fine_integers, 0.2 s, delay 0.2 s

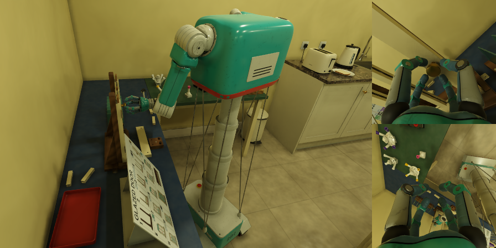R 412 -302 1221, 29 15 -95, -76 64 -13, 30, tips 0 -22 123, 22 0 123, 0 22 123, -21 0 123. L 408 396 972, 37 93 0, 92 -37 -11, 37, tips 0 25 123, 25 0 123, 0 -25 123, -25 0 123. Base. Camera -631 833 1585, 64 -54 -55, -61 -79 7
41194,-30234,122060,-12171,25362,127,3031,0,-2204,12341,2212,0,12338,0,2167,12331,-2141,0,12265,40815,39586,97220,-15145,-9043,-14097,3661,0,2474,12334,2515,0,12302,0,-2526,12337,-2483,0,12262,0,0,0

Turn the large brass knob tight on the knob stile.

41182,-30229,122064,-12173,25370,131,3039,0,-2205,12364,2153,0,12324,0,2121,12328,-2149,0,12261,40870,39580,97178,-12131,-15719,-19142,3621,0,2499,12343,2577,0,12323,0,-2603,12273,-2443,0,12278,7,0,3
